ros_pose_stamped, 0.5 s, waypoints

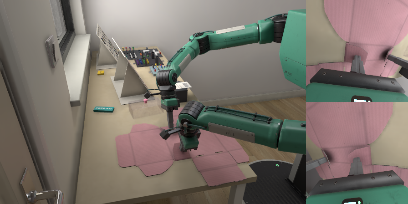R 685 -73 32, 1 37 -93, 1 -93 -37, 0. L 683 85 32, 0 -37 -93, 0 -93 37, 0. Base. Camera 930 758 625, -17 -86 -48, -98 21 -3
right_pose: {position: {x: 0.6852, y: -0.0729, z: 0.0315}, orientation: {x: -0.982, y: -0.003, z: -0.004, w: 0.190}}
right_gripper: {position: 0.0000}
left_pose: {position: {x: 0.6830, y: 0.0846, z: 0.0321}, orientation: {x: 0.982, y: 0.002, z: -0.002, w: 0.187}}
left_gripper: {position: 0.0000}
base: {forward: 0.0000, left: 0.0000, turn_left: 0.000}

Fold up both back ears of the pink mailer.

right_pose: {position: {x: 0.6203, y: -0.0809, z: 0.0910}, orientation: {x: -0.987, y: -0.003, z: -0.007, w: 0.162}}
left_pose: {position: {x: 0.6178, y: 0.0937, z: 0.0913}, orientation: {x: 0.987, y: 0.002, z: -0.002, w: 0.159}}
